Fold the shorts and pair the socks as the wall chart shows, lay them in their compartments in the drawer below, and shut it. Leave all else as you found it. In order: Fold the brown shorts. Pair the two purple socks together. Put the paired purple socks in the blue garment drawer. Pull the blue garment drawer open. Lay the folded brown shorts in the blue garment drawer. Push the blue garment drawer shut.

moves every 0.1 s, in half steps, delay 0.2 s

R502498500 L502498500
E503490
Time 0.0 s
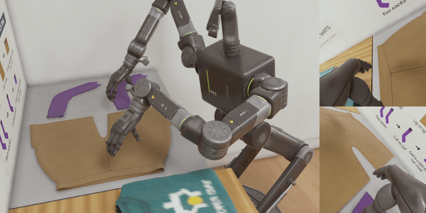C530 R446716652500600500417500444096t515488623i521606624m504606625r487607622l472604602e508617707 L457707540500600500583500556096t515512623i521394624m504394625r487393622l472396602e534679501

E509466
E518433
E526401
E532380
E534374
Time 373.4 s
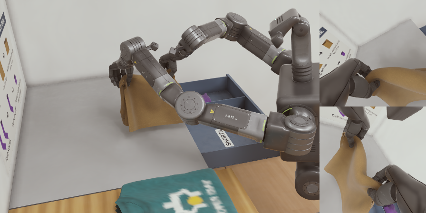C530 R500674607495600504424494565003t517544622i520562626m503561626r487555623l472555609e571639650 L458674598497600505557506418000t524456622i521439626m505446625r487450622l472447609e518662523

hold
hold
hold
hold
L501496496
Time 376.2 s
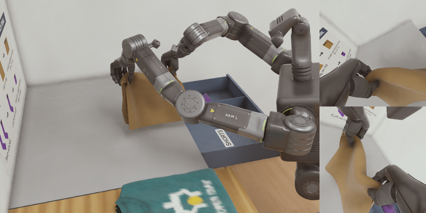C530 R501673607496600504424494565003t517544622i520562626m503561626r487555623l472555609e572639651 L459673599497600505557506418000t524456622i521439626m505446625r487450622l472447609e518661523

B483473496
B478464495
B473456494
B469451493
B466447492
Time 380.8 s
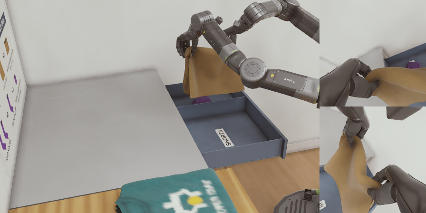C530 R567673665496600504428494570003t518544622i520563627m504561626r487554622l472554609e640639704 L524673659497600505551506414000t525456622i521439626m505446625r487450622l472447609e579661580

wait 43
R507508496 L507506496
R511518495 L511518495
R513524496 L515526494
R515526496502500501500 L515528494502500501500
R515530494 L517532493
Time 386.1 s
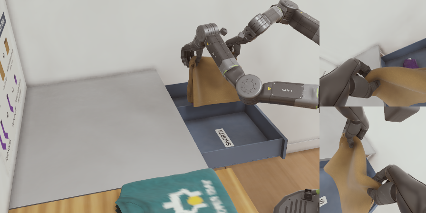C530 R572687664494600505428492569003t518544622i520563627m504561626r487554622l472554609e641645708 L529687658496600507551508414000t525455622i521439626m505446625r487450622l472447609e575677573

R505544496502500501500 L505544496502500501500
R504544499503500503500 L504542499502500501500
R502542499 L502542499502500501500
R502540499502500501500 L502540499503500503500
R502540499502500501500 L501540498
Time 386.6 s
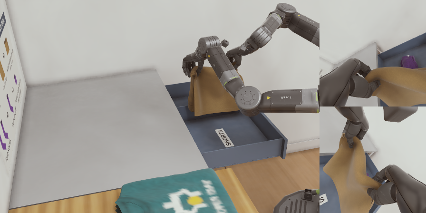C530 R573699664492599507428490569003t518544622i520563627m504561626r487554622l472554609e639650709 L530699658495599509551510414000t525455622i521439626m505446625r487450622l472447609e575686569

R501538498503500503500 L503538497504500501500
R501534498 L502534499
R502532499e496512499 L502532499502498501500
R502526499502500501500 L502526499
R502522499 L501524498501500502500
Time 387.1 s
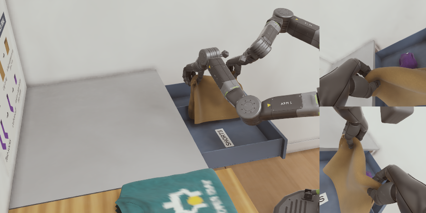C530 R573709664491599509429487569003t518544622i520563627m504561626r487554622l472554609e638655709 L530709658493599511551513415000t525455622i521439626m505446625r487450622l472447609e576694567

R501512498 L501512498
hold
hold
hold
hold
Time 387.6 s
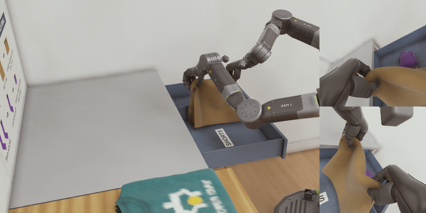C530 R573713664490599510429486569003t518544622i520563627m504561626r487554622l472554609e637657709 L530713658493599512551514415000t525455622i521439626m505446625r487450622l472447609e577696566

hold
hold
hold
hold
hold
R502498499
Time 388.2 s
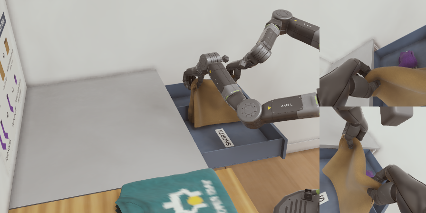C530 R573713664490599510429486569003t518544622i520563627m504561626r487554622l472554609e637657709 L530713658493599512551514415000t525455622i521439626m505446625r487450622l472447609e577696566

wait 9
R501502498501500502500 L501502498502500499500
R501508498 L501508498
R503512497 L501512498502500501500
R503514497501502502500 L501512496
R503514495 L503514495
R502514493502500501500 L502512493502500501500e499506490
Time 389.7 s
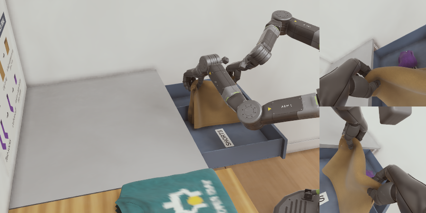C530 R573715664489599510429485569003t518544622i520563627m504561626r487554622l472554609e637659709 L530715658492599513551515415000t525455622i521439626m505446625r487450622l472447609e577699565

R504512491 L504510491
R506510484 L504510484
R507510475501500502500 L507510475
R511510466 L509508466502500501500
R511508459502500501500 L511508459
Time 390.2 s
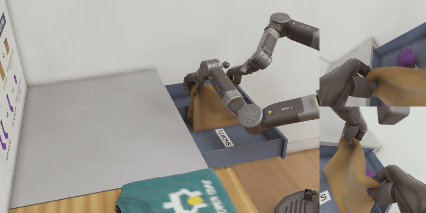C530 R574719662488599511429484569003t518544622i520563627m504561626r487554622l472554609e634661707 L530719656492599514550516415000t525455622i521439626m505446625r487450622l472447609e577702560

R511508457e472502468 L512510455
R511510457e475500470 L511510457
R512512461 L510512462
R510514464 L511512466
R511516466 L511516466
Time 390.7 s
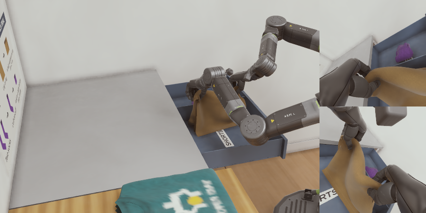C530 R576723651487598512429483568003t518544622i520563627m504561626r487554622l472554609e627662699 L532722645491598515550517415000t525455622i521439626m505446625r487450622l472447609e578707549

R510514468 L509514466
R510514468e481498470 L507514467
R508514471e482484466 L508512471
R507512473e483490470 L509512473
R507510475e485504477 L508510477
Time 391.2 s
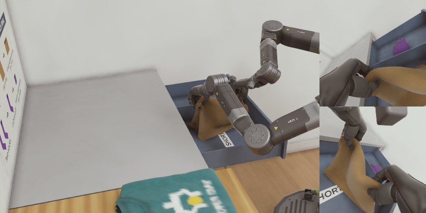C530 R578727642487598512429483568003t518544622i520563627m504561626r487554622l472554609e622663692 L534727636491598515550517415000t525455622i521439626m505446625r487450622l472447609e580710540

R509510479e488510480 L507512481
R505504488 L503502489
hold
L504498501
hold
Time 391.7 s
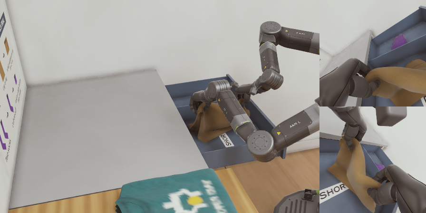C530 R579730637487598512429483568003t518544622i520563627m504561626r487554622l472554609e620664687 L535730631491598515550517415000t525455622i521439626m505446625r487450622l472447609e581712536

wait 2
L502498501
R502498501 L501498504
hold
L502496501
hold
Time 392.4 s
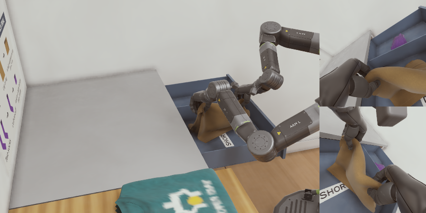C530 R579730637487598512429483568003t518544622i520563627m504561626r487554622l472554609e620664688 L536730632491599515550517415000t525455622i521439626m505446625r487450622l472447609e581712537

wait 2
R502492508501502502500 L500488508502500501500
R499484513 L499480517505502503500
R499480517 L496474524505506503500
R499480517 L496474524505506503500
R497480520502500501500 L495470526505506505500
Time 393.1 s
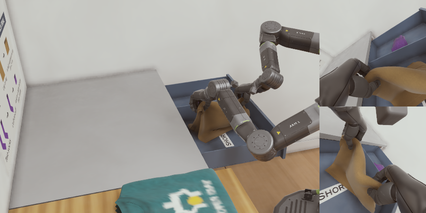C530 R579728639487598512430482569003t518544622i520563627m504561626r487554622l472554609e621663689 L535728634491598517549519415000t525455622i521439626m505446625r487450622l472447609e581711539

R498478521502502501500 L496470528507506504500
R496476524502502501500 L496470528507508504500
R497476526 L496472528508508506500
R498476528502502501500 L494474529510508505500
R498476528 L495476526509510504500
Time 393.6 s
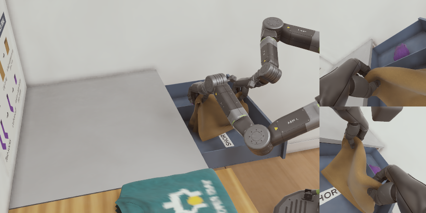C530 R577723645486598514431480569003t518544622i520563627m504561626r487554622l472554609e624659694 L533721642489597523542526413000t525455622i521439626m505446625r487450622l472447609e579709544

R496476528503502503500e516482518 L495476526512512505500
R496476528503502503500e518478520 L495476526512512505500
R496478530503502503500 L495478526511512503500
R496476530504502505500 L495478524511512503500
R498480528505502503500 L494484523511510503500
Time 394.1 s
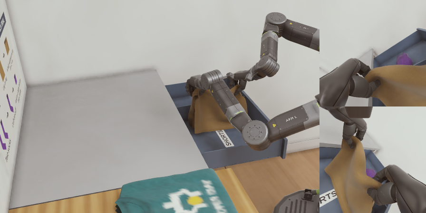C530 R576718653484597516432478570003t518544622i520563627m504561626r487554622l472554609e629655699 L531715650488594533532535412000t526455622i521439626m505447625r487450622l472447609e579707549

R496480528505502503500 L494482523512510505500
R496482528503502503500 L495484520512510505500
R497482526503502503500 L496486516509510504500
R498484523503502503500 L498488515509510502500
R498486521503502503500 L498490513509508502500
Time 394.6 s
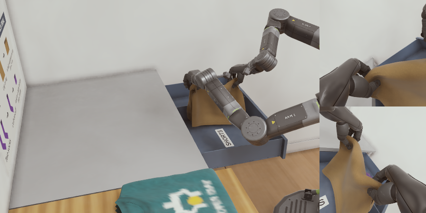C530 R574713661482596519434474570003t518544622i520563627m504561626r487554622l472554609e633653703 L530712656489589544522545413000t526455622i521439626m505447624r487450622l472447609e579706554

R497488520 L499494511507506502500
R498490515502502501500 L500494508505506503500
R500492508
L500496500502502501500
R502496499
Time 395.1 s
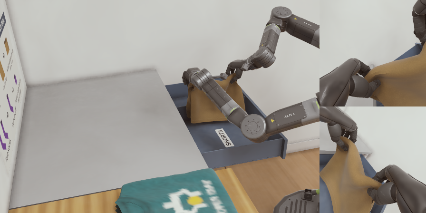C530 R573711666480596521435471570003t518544622i520563627m504561626r487554622l472554609e635652705 L529710660491587549516550415000t526455622i521439626m505447624r487450622l472447609e579706557

hold
hold
hold
L503496497
hold
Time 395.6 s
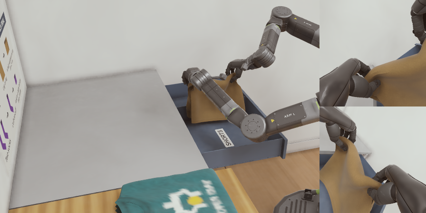C530 R573710666480596522435471570003t518544622i520563627m504561626r487554622l472554609e635652705 L529710660491586550515551415000t526455622i521439626m505447624r487450622l472447609e579706557

hold
L501496498
hold
hold
hold
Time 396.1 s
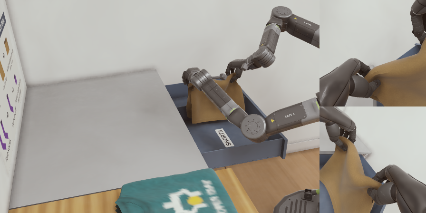C530 R573710666480596522435471570003t518544622i520563627m504561626r487554622l472554609e635652705 L529710659491586550515551415000t526455622i521439626m505447624r487450622l472447609e579707557

hold
hold
hold
hold
R502486499 L502486499
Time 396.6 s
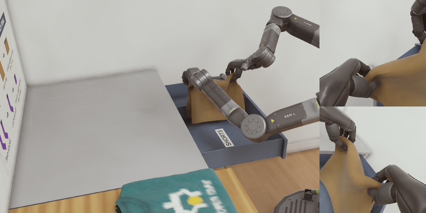C530 R573710666480596522435471570003t518544622i520563627m504561626r487554622l472554609e635652705 L529710659491586550515551415000t526455622i521439626m505447624r487450622l472447609e579706557

R502474499 L502474499
R502466501e509478502 L502466501
R501466504 L503466503
R501464504 L502464506
R500464506 L502466506502498499500
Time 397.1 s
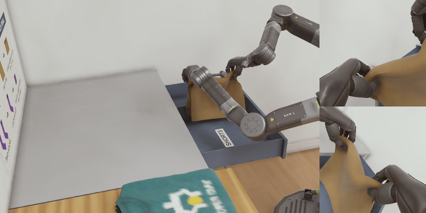C530 R573706666480596522435471570003t518544622i520563627m504561626r487554622l472554609e637648706 L529706660491586550515551415000t526455622i521439626m505447624r487450622l472447609e578704557

R500466508501498502500 L500468508
R500468508 L501468510
R499470513 L500470515
R497472520 L499474519502498499500
R496472528m501485493 L496476528504498501500
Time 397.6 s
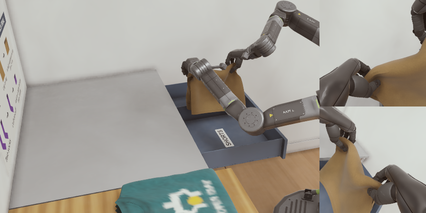C530 R573697669479596521435470570003t518544622i520563627m504561626r487554622l472554609e640645708 L528698662491586550516551416000t526455622i521439626m505447624r487450622l472447609e577699561

R495476535 L493478535504498501500
R495480539e526494518 L493480540504498501500
R493484541e526494518 L495486541502498501500
R493490540 L495492541502498501500
R492496538 L495494539505498503500
